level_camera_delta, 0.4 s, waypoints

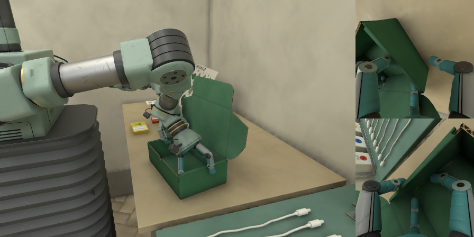R 78 392 583, 53 74 -43, -43 66 61, 60, tips 0 -28 141, 38 23 144, -36 21 144. L -28 379 804, 16 93 -34, -38 38 84, 67, tips 0 41 143, 36 -23 143, -35 -21 143. Base. Camera 441, -1 34 94, 100 3 0

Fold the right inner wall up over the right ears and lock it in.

R503501493520530503504t500490502i501490500m500500500 L508500511500505500499t500500500i499505500m498501500 B500500500
